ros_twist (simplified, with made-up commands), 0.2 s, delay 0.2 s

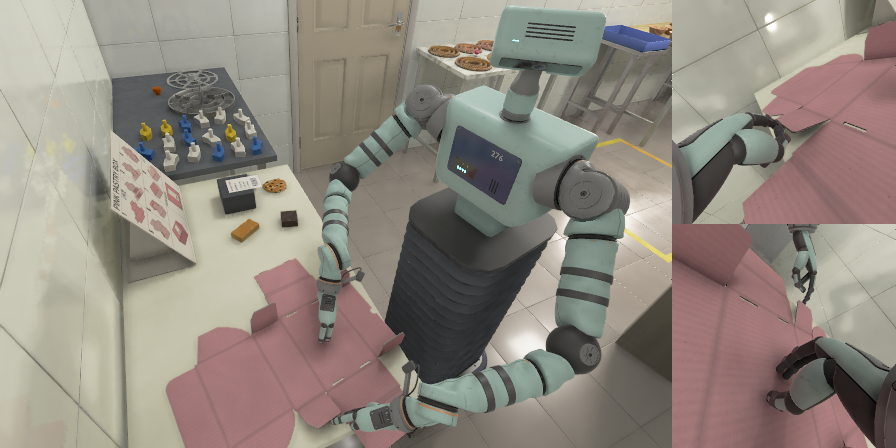R 517 -6 15, 9 -4 -100, 64 77 2, 25, tips 10 22 104, 18 60 105, 4 61 105. L 580 215 22, 4 -37 -93, -97 21 -13, 0, tips 27 -65 79, 23 -92 102, 4 -34 54. Base. Camera 830 433 871, -44 -60 -67, -83 56 5

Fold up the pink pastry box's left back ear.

right_twist: {linear: {x: 0.000, y: 0.000, z: 0.000}, angular: {x: 0.00, y: 0.00, z: 0.00}}
right_gripper: {position: 0.031}
right_thumb: {thumb_x: 0.004, thumb_y: -0.005, thumb_z: 0.000}
right_index: {index_x: 0.000, index_y: 0.000, index_z: 0.000}
right_middle: {middle_x: 0.000, middle_y: 0.000, middle_z: 0.000}
left_twist: {linear: {x: -0.002, y: -0.107, z: 0.064}, angular: {x: 0.23, y: 0.00, z: 0.00}}
left_gripper: {position: 0.000}
left_thumb: {thumb_x: 0.000, thumb_y: 0.000, thumb_z: 0.000}
left_index: {index_x: 0.000, index_y: 0.000, index_z: 0.000}
left_middle: {middle_x: 0.000, middle_y: 0.000, middle_z: 0.000}
cmd_vel: {linear: {x: 0.000, y: 0.000}, angular: {z: 0.00}}
